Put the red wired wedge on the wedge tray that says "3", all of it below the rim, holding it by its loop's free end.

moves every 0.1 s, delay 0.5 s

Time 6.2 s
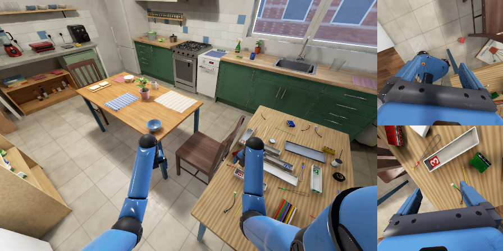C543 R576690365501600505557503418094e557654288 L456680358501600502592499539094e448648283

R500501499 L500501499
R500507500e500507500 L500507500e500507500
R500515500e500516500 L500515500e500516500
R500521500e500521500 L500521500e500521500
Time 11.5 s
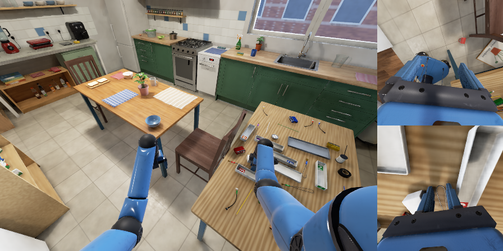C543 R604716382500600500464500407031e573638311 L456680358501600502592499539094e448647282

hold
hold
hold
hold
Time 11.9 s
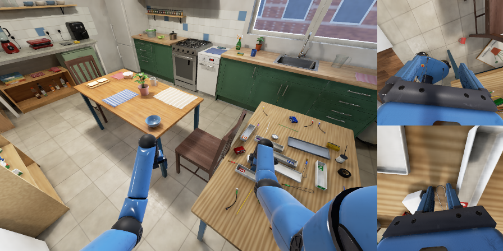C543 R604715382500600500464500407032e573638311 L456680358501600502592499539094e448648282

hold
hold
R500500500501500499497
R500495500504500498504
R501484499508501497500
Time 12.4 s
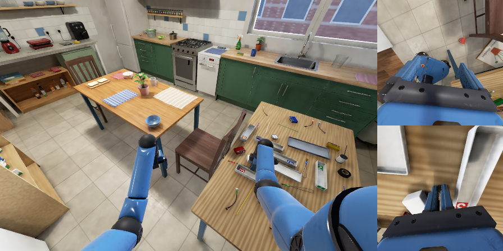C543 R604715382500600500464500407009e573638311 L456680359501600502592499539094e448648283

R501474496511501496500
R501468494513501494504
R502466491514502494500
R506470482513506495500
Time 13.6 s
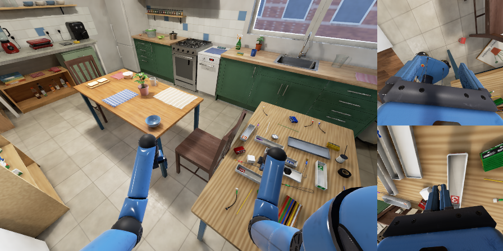C543 R609695365513596524449527418008e564655283 L456680358501600502592499539094e448647282

R502500496496501502500
R500500498498500501500
hold
hold
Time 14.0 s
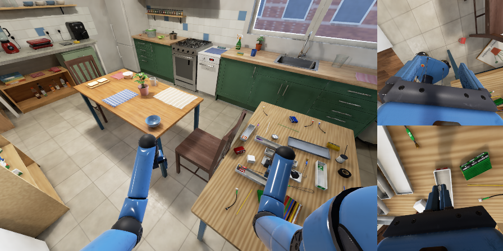C543 R612697358503600507442507419008e568653286 L456680358501600502592499539094e448647282

hold
hold
hold
hold
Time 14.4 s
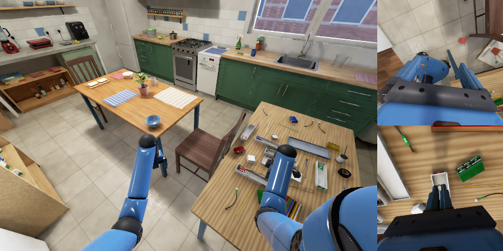C543 R612697356500600500441500419008e570651289 L456680358501600502592499539094e448647282

hold
R501500499
R501504499
R500509500500500501500
R500515500
R500520500500500500500
R500523499
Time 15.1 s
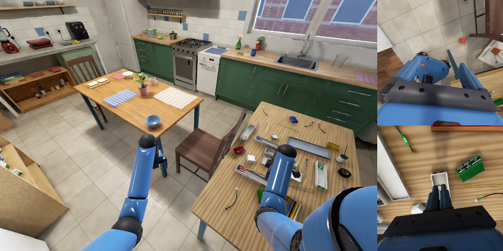C543 R613697356500600500441500419008e570651289 L456680358501600502592499539094e448647282

R500523499
R500519500
R500514500
R500508500
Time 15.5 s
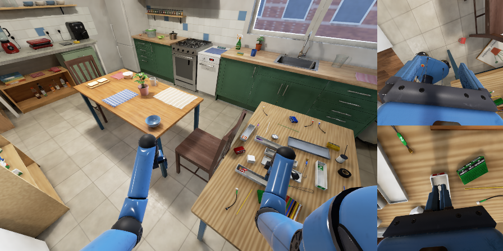C543 R613703356499600500441499419008e570651289 L456680358501600502592499539094e448647282

R500505500500500500514
hold
hold
hold
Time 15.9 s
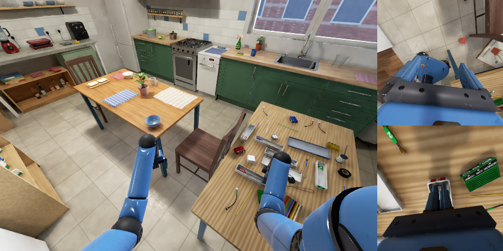C543 R613713356499600500441499419008e570652289 L456680358501600502592499539094e448647282

hold
hold
hold
hold
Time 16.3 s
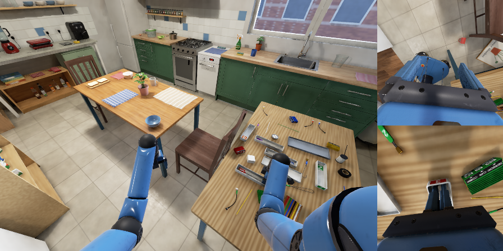C543 R613714356499600500441499419008e570651289 L456680358501600502592499539094e448647282

R500492499
R499483499
R499472498501500499500
R498463496503500498540
R494461492508500495540
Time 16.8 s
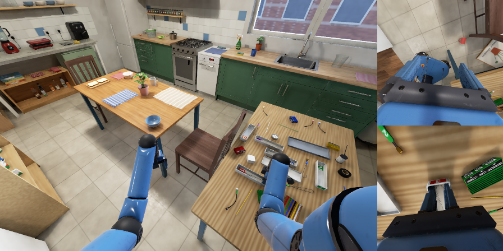C543 R613714356499600500441499419022e570651289 L456680358501600502592499539094e448647282

R491464487513500492540
R490467484514500491540
R491471485513500491531
R494479490510500494500
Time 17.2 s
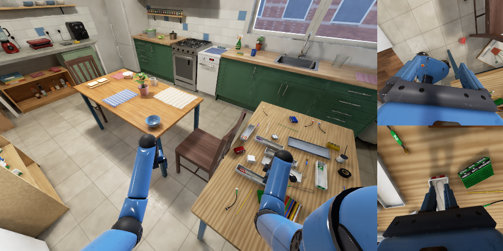C543 R612702355501600502441502419022e569653287 L456680358501600502592499539094e448647282

R497487494506500496500
R499495498503500498500
hold
R500500500
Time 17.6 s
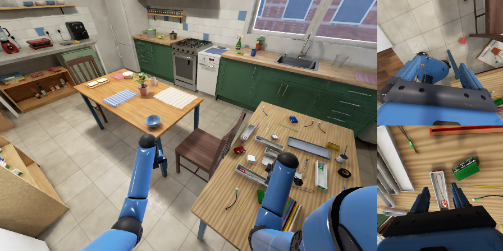C543 R608687349514596522443526422068e560658273 L456680358501600502592499539094e448647282

hold
hold
hold
hold
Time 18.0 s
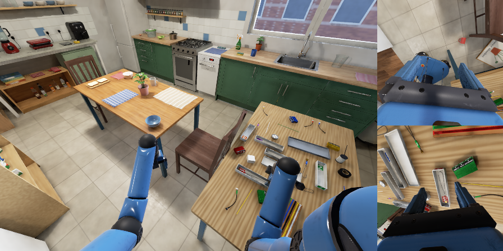C543 R607684347518594528444533424070e557659269 L456680358501600502592499539094e448647282

hold
hold
hold
hold
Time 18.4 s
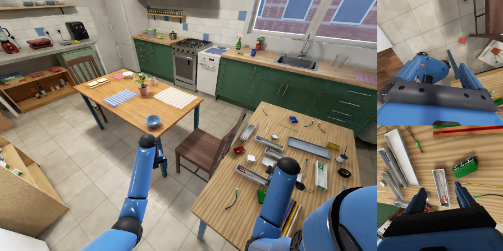C543 R607684348518594528444533424070e557659269 L456680358501600502592499539094e448647282

hold
hold
hold
hold
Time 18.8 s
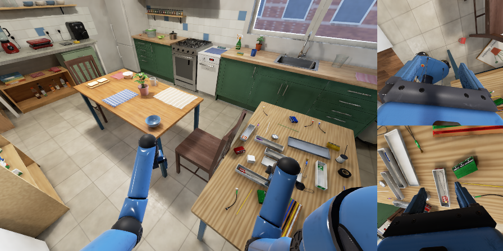C543 R607684347518594528444533424070e557659269 L456680358501600502592499539094e448647282

hold
hold
hold
hold
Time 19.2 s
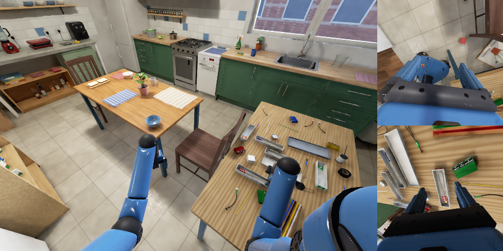C543 R607684348518594528444533424070e557659269 L456680358501600502592499539094e448647282

done
